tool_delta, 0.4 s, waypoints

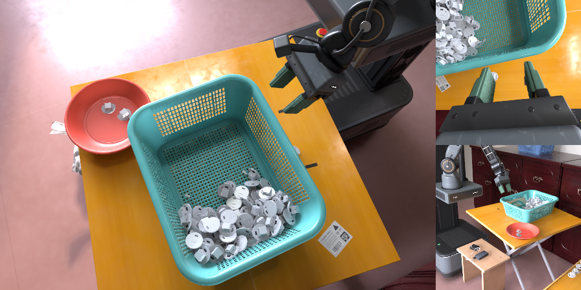R 139 533 331, -52 83 -20, -36 0 93, 52. Camera 683, 1 92 39, 100 -1 0

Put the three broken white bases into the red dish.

R437428551500501498500
